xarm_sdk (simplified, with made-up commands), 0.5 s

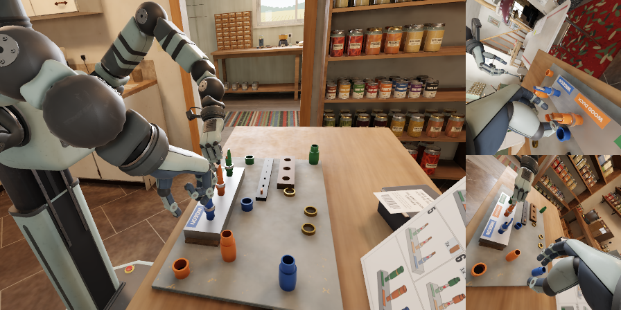R 563 -271 219, -2 2 -100, 58 81 0, 31, tips 12 18 104, 20 61 105, 5 62 105, -9 34 55. L 518 1 134, 20 -4 -98, -1 100 -4, 15, tips 13 -20 104, 13 -59 106, 6 -36 61, -8 -34 55. Base. Camera 717 -565 460, -23 86 -45, 97 22 -8
right.set_servo_cartesian([562.5, -271.1, 218.8, 179.8, -1.2, 144.6])
right.set_gripper_position(329)
right.move_thumb(12.2, 17.7, 104.2)
right.move_index(20.0, 61.3, 104.9)
right.move_middle(5.4, 61.8, 104.9)
right.move_ring(-8.5, 33.9, 55.5)
left.set_servo_cartesian([518.3, 1.2, 134.1, -177.4, 11.5, -178.7])
left.set_gripper_position(154)
left.move_thumb(12.6, -20.3, 104.0)
left.move_index(12.6, -58.6, 105.6)
left.move_middle(5.6, -36.4, 61.5)
left.move_ring(-8.2, -34.0, 55.0)
base.move(0.0, 0.0, 0.0)

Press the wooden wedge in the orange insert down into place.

right.set_servo_cartesian([562.5, -271.3, 218.7, 179.8, -1.2, 144.6])
right.set_gripper_position(330)
right.move_thumb(12.4, 17.5, 104.2)
right.move_index(20.0, 60.5, 104.9)
right.move_middle(5.4, 61.8, 104.8)
right.move_ring(-8.5, 33.9, 55.6)
left.set_servo_cartesian([516.5, -18.0, 134.3, -180.1, 12.1, -180.3])
left.set_gripper_position(156)
left.move_thumb(12.8, -20.5, 104.0)
left.move_index(12.9, -58.6, 105.6)
left.move_middle(5.6, -36.6, 61.9)
left.move_ring(-8.2, -34.0, 55.1)
base.move(0.1, 0.0, 0.0)
